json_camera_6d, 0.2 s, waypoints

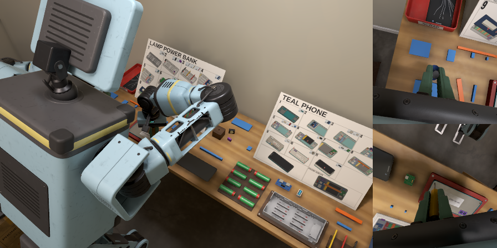R -133 44 1281, 0 66 75, -100 4 -4, 13. L -377 -146 1464, 26 34 90, 81 43 -39, 10. Base. Camera 1075, -1 -67 -75
{"right": {"position": [-0.133, 0.044, 1.281], "rotation": [0.058, 0.746, -0.663, -0.998, 0.045, -0.037], "gripper": 0.013}, "left": {"position": [-0.377, -0.146, 1.464], "rotation": [0.522, -0.837, 0.162, 0.812, 0.430, -0.395], "gripper": 0.010}, "base": [0.000, 0.000, 0.000]}

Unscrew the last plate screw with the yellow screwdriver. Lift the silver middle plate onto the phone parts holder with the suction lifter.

{"right": {"position": [-0.132, 0.043, 1.280], "rotation": [-0.329, 0.709, -0.624, -0.944, -0.244, 0.221], "gripper": 0.000}, "left": {"position": [-0.377, -0.147, 1.463], "rotation": [0.522, -0.837, 0.162, 0.812, 0.430, -0.395], "gripper": 0.000}, "base": [0.000, 0.000, 0.000]}
